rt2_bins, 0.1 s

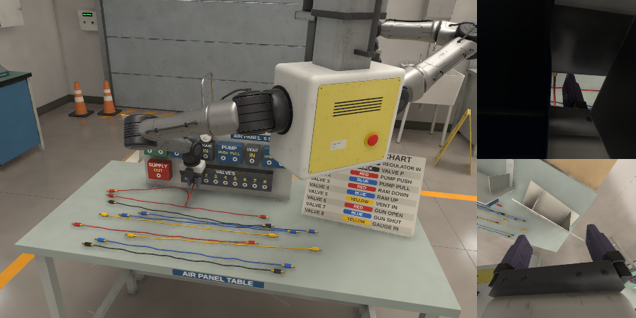R 327 -402 526, 0 0 -100, 0 -100 0, 94. L 519 242 88, 15 -13 -98, -64 -77 0, 26. Base. Camera -765 652 828, 82 -39 -43, -42 -91 3

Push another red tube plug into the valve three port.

0 128 128 128 128 128 128 0 119 126 129 129 129 114 184 128 128 128
